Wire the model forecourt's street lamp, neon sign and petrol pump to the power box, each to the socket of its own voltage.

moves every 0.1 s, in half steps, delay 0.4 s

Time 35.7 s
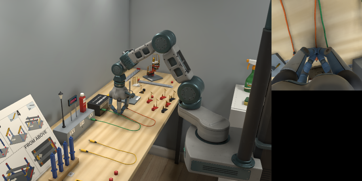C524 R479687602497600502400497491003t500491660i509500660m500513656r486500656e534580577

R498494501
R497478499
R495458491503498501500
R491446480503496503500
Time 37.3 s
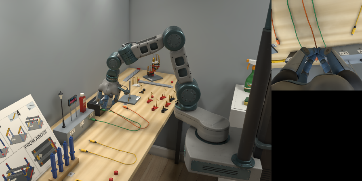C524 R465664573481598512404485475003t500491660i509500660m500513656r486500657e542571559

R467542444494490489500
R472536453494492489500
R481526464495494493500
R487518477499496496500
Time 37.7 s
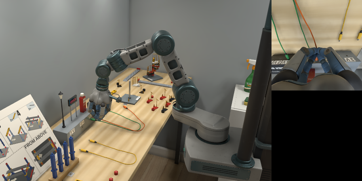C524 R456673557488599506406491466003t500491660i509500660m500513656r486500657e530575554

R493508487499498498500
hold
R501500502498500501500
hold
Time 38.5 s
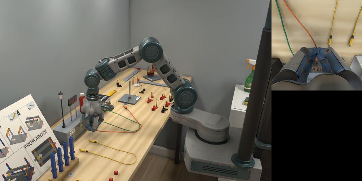C524 R450680546496600502408497461003t500491660i509500660m500513656r486500657e517582549

R491494503503496508500
R491496503
R492500503503498503500
R491504503
R492504501501500502500
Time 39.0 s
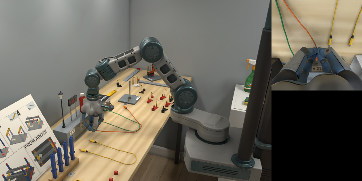C524 R450680546494600502408496461003t500491660i509500660m500513656r486500657e517582549

R492504503
R493502505
R493500505
R491496505
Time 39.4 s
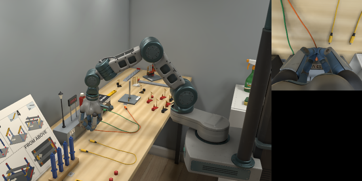C524 R448680547491600504409494459003t500491660i509500660m500513656r486500657e517582548

R489494506r531500477
R487494507
R488494508
R486494509
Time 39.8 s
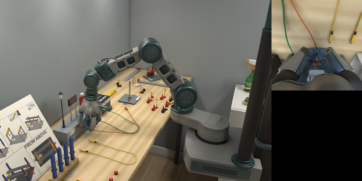C524 R447681548491600504409494459003t500491660i509500660m500513656r487500657e516583549

hold
R487496507
hold
hold
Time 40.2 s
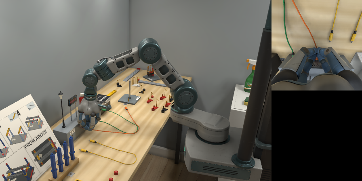C524 R446680548492600503409494459003t500491660i509500660m500514656r487500657e515583549

Rm500468477
hold
hold
hold
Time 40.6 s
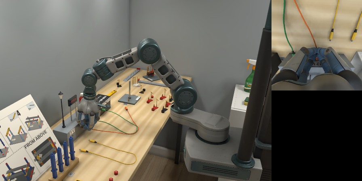C524 R445680549492600503409494458003t500491660i509500660m500514656r487500657e515583549

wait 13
R497498503
R499498503
R500498500
R500498500t500528481i462500470m500469478r531500478
Rt500519487i473500479m500477485r523500485
Rt500499496i495500492m500494495r506500495
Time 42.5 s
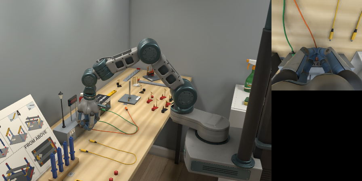C524 R445680548492600503409494459003t500491660i509500660m500514656r487500657e515583549

Rt500488498i511500497m500507500r493500500
Rt500485499i513500498m500509501r491500501
Rt500486500i514500500m500510502r489500502
Rt500495500i507500501m500506502r494500502
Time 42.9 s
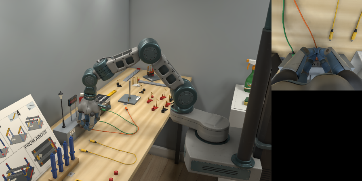C524 R445680548491600504409493459003t500491660i509500660m500514656r487500657e515583549

Ri502500501m500502501r497500501
R500498500t500498500i503500501m500503500r494500501
R504488499499500498500m500503500r493500501
R509474495t500494500i506500500m500506500r489500501
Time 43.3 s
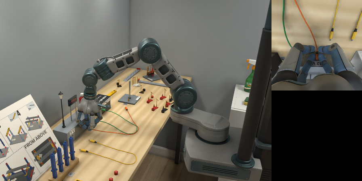C524 R445680549491600504409493459024t500478657i520500656m500521657r480500657e515583549

R513470476501500502500t500494500i506500500m500506500
R515472454504500511500t500495500i506500500m500506500r495500500
R515488429507498521500t500495500i506500500m500506500r497500499
R515502412509498526500t500496500i505500500m500505500r497500499
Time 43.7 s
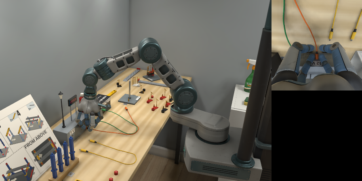C524 R445679548491600504409493459030t500475657i525500658m500525657r475500658e516583549

R512514402
R511520400
R509524412497498492500
R506522428495498485500
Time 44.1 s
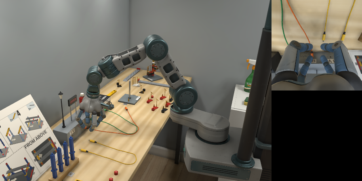C524 R448674540483598506410487459043t500469657i531500658m500531658r468500658e523578544

R503518450495500485500
R503514467497500491500
R502506482498500494500
hold
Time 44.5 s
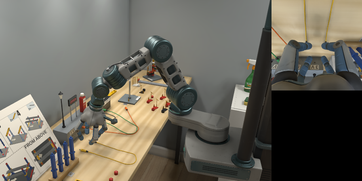C524 R450677519478597508411483457049t500466657i534500658m500534658r465500657e523577534

hold
hold
hold
hold
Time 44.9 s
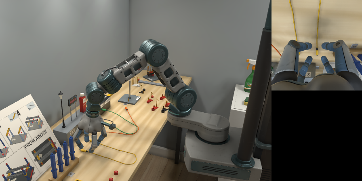C524 R451680511485599506410489458050t500466657i534500658m500535658r465500657e519580530

hold
R499506503499498496500t500511500i488500500m500488500r511500500
R495514504497498492500
R491520503497498491500t500507500i496500500m500493500r508500500
R491522503494500489500t500507497i487500495m500488495r512500496
R494522502495500491500t500502500i498500500m500498500r503500500
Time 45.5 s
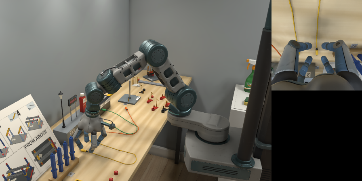C524 R451680511486599505410490458050t500466657i534500658m500535658r465500657e518580530

R497520503497500492500t500508497i486500494m500487494r512500495
R498516501t500514494i479500489m500479489r520500490
R500514500t500498501i502500501m500503501r497500501
R500508500i510500505m500510505r491500505
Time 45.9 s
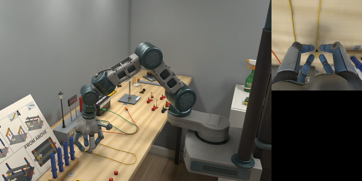C524 R450685512494600502410495457025t500477656i522500656m500522656r478500656e514583530

R500508500499500498500m500512506r489500506
Ri507500503m500507503r494500503
Rt500498501i503500501m500502501r498500501
Rt500498501i503500501
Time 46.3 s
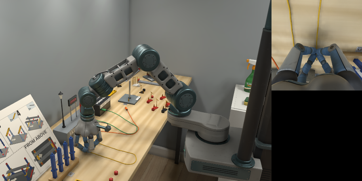C524 R449687512496600501410497457012t500484654i512500653m500515653r484500654e511585530

Ri503500501
hold
Ri503500502
Rt500503501i497500501m500494500r506500500
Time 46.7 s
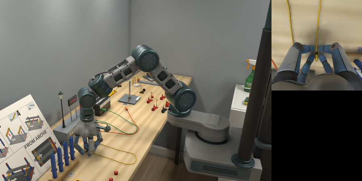C524 R449688512497600501410497457026t500478657i521500657m500524658r477500658e510586530

hold
Rt500504500i495500500r506500499
Rt500505500i495500500m500494500r506500500
Rt500505500i495500500m500499500r501500500
Rt500505500i495500500
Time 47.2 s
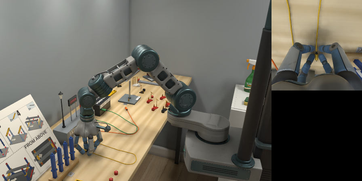C524 R449688512497600501410497457023t500479658i521500658m500521658r479500658e510586530

Rt500505500i495500500m500500499r500500499
Rt500505500i495500500
Rt500505500i495500500
Rt500506499i494500499
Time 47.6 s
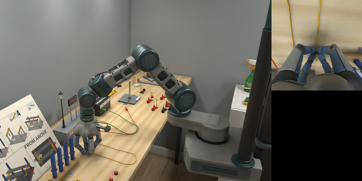C524 R449688512497600501410497457015t500484658i516500658m500518659r482500659e510586530

Rt500507499i493500499
Rt500508499i492500499
Rt500503499
Ri490500498
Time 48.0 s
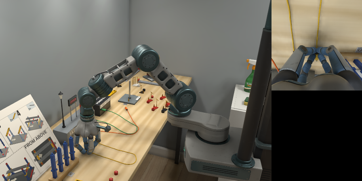C524 R449688512497600501410498457011t500488659i512500658m500519658r481500658e510586530

Rt500514493i482500490m500486494r514500494
Rt500523487i470500480m500474485r526500485
Rt500526485i466500475m500471482r529500482
Rt500525484m500475483
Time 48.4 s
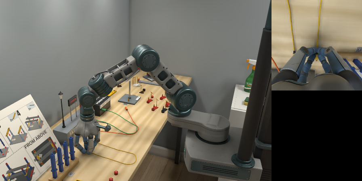C524 R449687512497600501410498457010t500489660i511500660m500518658r482500658e510585530

Rt500525484i466500475m500474483r527500482
Rt500526483i465500473m500473481r528500481
Rm500472481
Rt500527482i464500471m500471479r530500479
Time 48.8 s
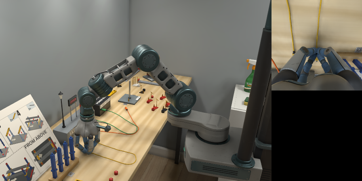C524 R449687511497600501410498457004t500491659i509500660m500514656r486500656e510585530

Rt500528481i463500470m500470478r531500478
hold
R499504504
R499494504
R499480504
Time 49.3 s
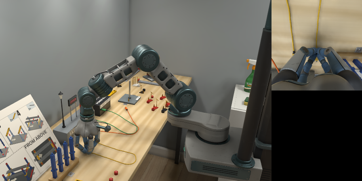C524 R449687511497600501410497457003t500491659i509500659m500513656r486500656e510585530

R496462508501500504500
R493452515502502506500
R485456535503504508500
R476468551503504508500
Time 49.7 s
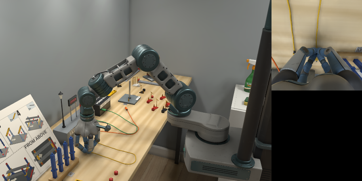C524 R449687512497600501410498457003t500491659i509500659m500513656r486500656e511585530

R475492556501504504500
R479512548499504498500
R482518534498502494500
R489516523498502494500
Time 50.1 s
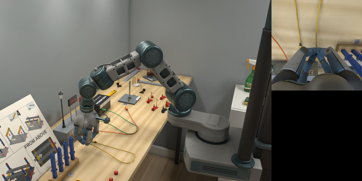C524 R447678517492600503409494459003t500491659i509500659m500513656r486500656e514582532

R495508510
R499502503
hold
R500500500
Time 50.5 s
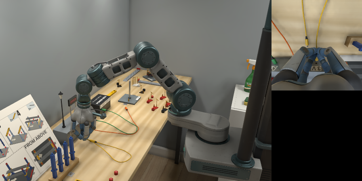C524 R442679526494600502408495460003t500491659i509500659m500513656r486500656e511584537

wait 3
R494498500
R487496500502500499500
R487498500
R490502501
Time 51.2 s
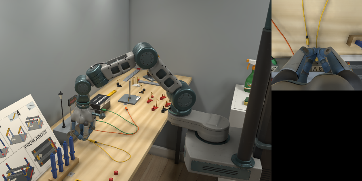C524 R442680527495600502408496461003t500491659i509500659m500513656r486500656e510585537

R493504505
R493504505
R493500505
R493498505
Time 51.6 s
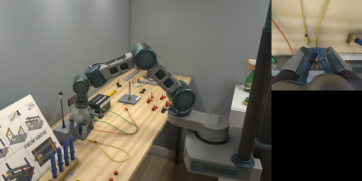C524 R440680527495600503408497461003t500491659i509500659m500513656r486500656e509586536

R491496505
R490496508
R490496508
R490494508
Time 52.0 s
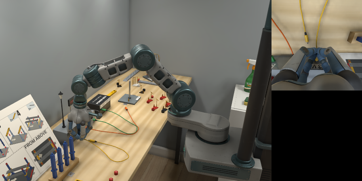C524 R439680528495600503408497461003t500491659i509500659m500513656r486500656e508587536

Rm500469478
hold
R495496504
hold
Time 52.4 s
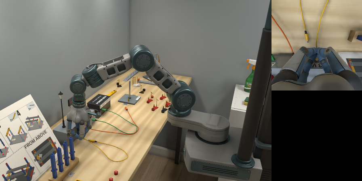C524 R438680529496600502408497460003t500491659i509500659m500514656r487500656e507588537

hold
hold
hold
hold
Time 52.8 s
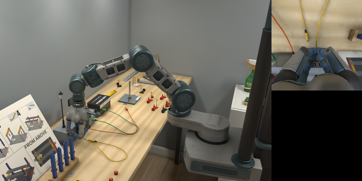C524 R437680529496600502408497460003t500491659i509500659m500514656r487500656e506588537

hold
R494496506499502504500
R492496507
hold
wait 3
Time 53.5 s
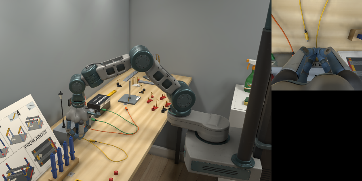C524 R437680529496600502408497461003t500491659i509500659m500514656r487500656e506588537

hold
hold
hold
R492496507
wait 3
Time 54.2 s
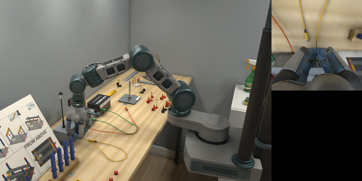C524 R437680529496600502408497461003t500491659i509500659m500514656r487500656e506588537

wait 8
R495496504
R499498503
R500498500
R502498499t500527482i463500471m500470479
Rt500518487i474500480m500478485r522500485
Rt500500496i495500493m500494496r505500496
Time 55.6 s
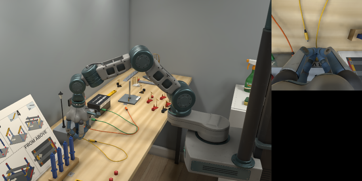C524 R437680529495600502408496461003t500491659i509500659m500514656r487500656e506588537

Rt500488498i511500498m500507501r493500501
Rt500487500i514500499m500509502r491500502
Rt500487500i514500500m500510502r489500502
R500502500t500495501i507500501r494500502
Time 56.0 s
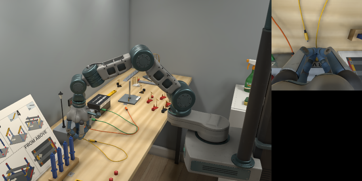C524 R437680529494600502408496461003t500491659i509500659m500514656r487500656e507588537

Rt500499500m500503500r498500500
R500498500t500497500i503500500m500506500r495500500
R502488499499502498500t500497500i503500500r495500500
R508476497t500494500i506500500m500509501r491500500e511496507
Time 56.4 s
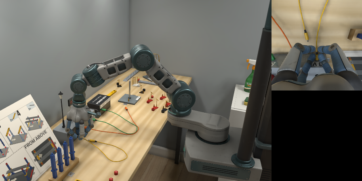C524 R437680529494600502408495461023t500478657i520500657m500520657r480500657e507587537

R522470496501498504500t500494500i507500500m500509500r493500500
R539472501504496511500t500494500i507500500m500506500
R553488505507492519500t500494500i506500500m500504500r496500500
R563508509507488521500i505500500m500503500r496500500
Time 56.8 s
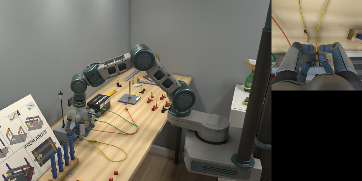C524 R437679529494600502408495461029t500476657i524500657m500524657r476500657e508587537

R566522512504488511500m500502500r497500500
R560528513500488500500
R544526510497490492500
R530518506497494492500
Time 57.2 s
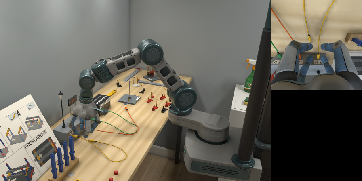C524 R444674529486599504409489459046t500468657i532500657m500533657r468500657e518580539

R515510501500498494500
hold
hold
hold
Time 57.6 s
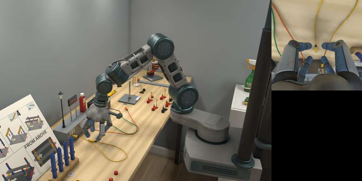C524 R456679531482598504414487451050t500466657i535500657m500535657r465500657e527576543

hold
hold
hold
R496506501499500496500t500511500i488500500m500488500r512500500
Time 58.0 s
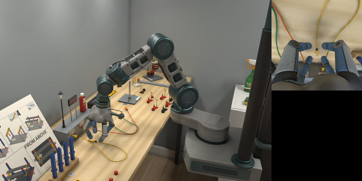C524 R458680531485599504414489450050t500466657i535500657m500535657r465500657e527576543

R492512503497498492500t500504499i494500498m500494498r506500498
R491518503496498489500t500513495i479500492m500480492r520500492
R491522503496498489500t500505500i495500500m500495500r505500500
R492522503499498490500t500502501i499500502m500500502r500500502
R496520501499498492500t500499503i503500504m500504504r496500504
R498516501499500496500t500504498i494500498m500494498r506500498
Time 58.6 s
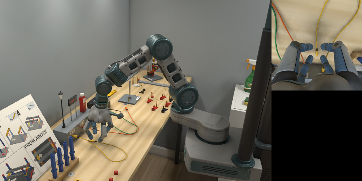C524 R458681531487599503414490450041t500470658i531500658m500530658r470500658e524577543

R499514503499500498500t500516492i476500487m500476487r524500487
R501508502499500498500t500505498i493500497m500493497r507500497
Rt500508497i487500494m500488494r512500494
Rt500491505i514500507m500509505r491500505
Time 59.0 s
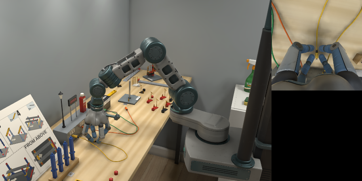C524 R456686532495600501414497449029t500476657i523500657m500524657r476500657e518581543

R500502500m500510506r489500506
Rm500512506r487500506
Rm500510504r494500503
Rt500498501m500504501r499500500
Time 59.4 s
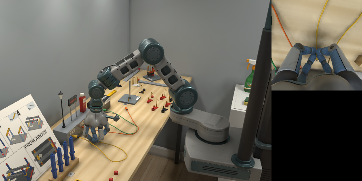C524 R456688532497600501414497449011t500485653i510500651m500515653r485500653e517582543

hold
Rm500501500
Rt500504501i496500501m500494500r506500500
hold
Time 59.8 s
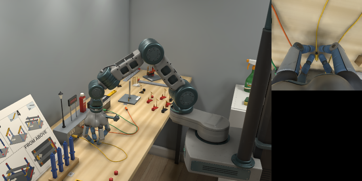C524 R456688532497600501414497449027t500478657i522500657m500524658r476500658e517582543

Rt500505500i496500500m500493499
Rt500506500i494500500m500493499r506500500
Rt500506500i494500500m500493500r504500500
Rt500505500m500499499r501500499
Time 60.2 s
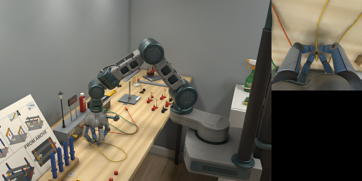C524 R456688532497600501414498449027t500478657i522500657m500524658r477500658e517582543

Rt500506500i494500500
Rt500506500i494500500
Rt500506499i494500499m500499499
Rt500507499i493500499
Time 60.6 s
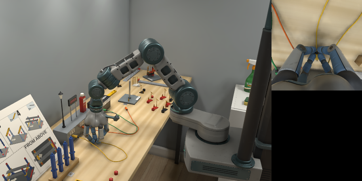C524 R456688532497600501414497449013t500486658i515500658m500518659r482500659e517582543

Rt500508499i492500499
Rt500503499
Ri490500498
Rt500514492i482500489m500487494r513500494
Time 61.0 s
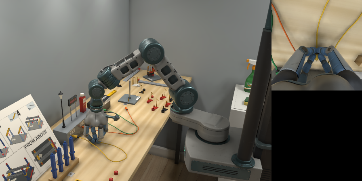C524 R457687532497600501414498449010t500489659i512500659m500519658r482500658e517582543

Rt500523486i470500479m500475485r525500485
Rt500528482i463500471m500469479r531500479
Rm500472481r529500481
Rt500527482m500471480r529500480
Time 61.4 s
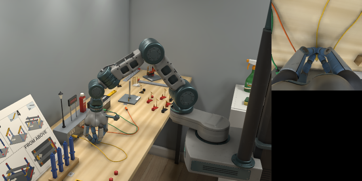C524 R457687532497600501414498449009t500489660i510500661m500518657r482500657e517582543

Rt500528482i463500471m500470479r530500479
hold
hold
R498492501
